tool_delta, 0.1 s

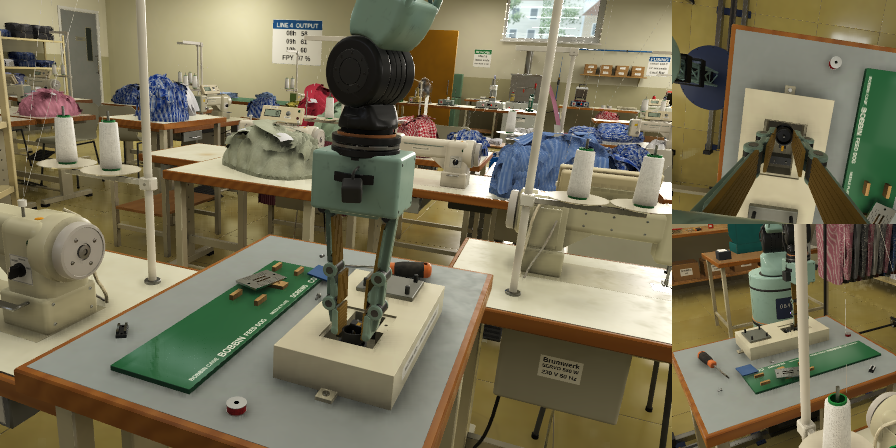R 45 342 704, 0 100 0, -93 0 37, 32. Base. Camera 417, 2 28 96, 100 -5 0

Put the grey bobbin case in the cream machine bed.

R500500507499499500468
